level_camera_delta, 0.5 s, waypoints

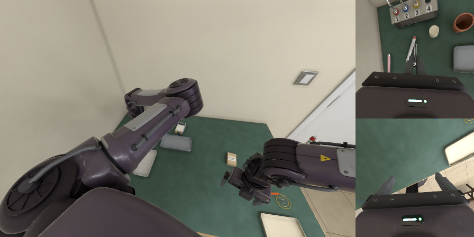R 232 520 138, 0 100 0, 84 0 -55, 110. L -246 550 553, -17 89 42, 91 31 -28, 7. Base. Head 33 43. Camera 711, 0 68 73, 100 0 0

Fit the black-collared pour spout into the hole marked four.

R500500500500500500500 L548494616532482470493 B500500500 E500501
